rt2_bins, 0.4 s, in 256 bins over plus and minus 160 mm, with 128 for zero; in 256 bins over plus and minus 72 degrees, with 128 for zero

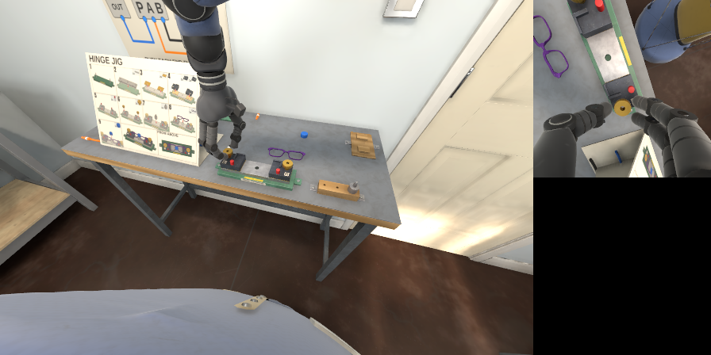R 475 299 86, 1 0 -100, -95 30 -1, 32, tips 0 -28 177, 15 26 179, -15 27 179. Base. Camera 127 29 426, 61 25 -75, 38 -93 0

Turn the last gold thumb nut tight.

0 128 129 128 128 128 206 202 128 128 128 128 128 128 128 128 128 128 128 128
